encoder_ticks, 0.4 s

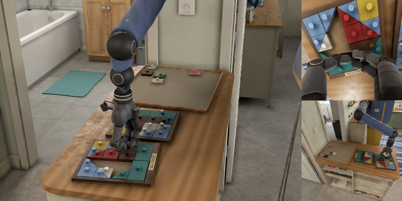R joints 91 8 -113 90 -68 1 -79, 720 95 64, 0 0 -100, -31 -95 0, 2, tips 0 -14 158, 15 10 160, -15 10 160. Torso joints 837. Base. Camera 439 1244 777, 15 -90 -42, -99 -16 -2
3084,2135,766,3071,1274,2064,1144,2,0,-14,158,15,10,160,-15,10,160,837,0,0,2048

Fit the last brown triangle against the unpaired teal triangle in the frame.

3071,2051,768,2983,1280,2080,1088,0,0,-12,157,15,8,159,-15,9,159,837,0,0,2048
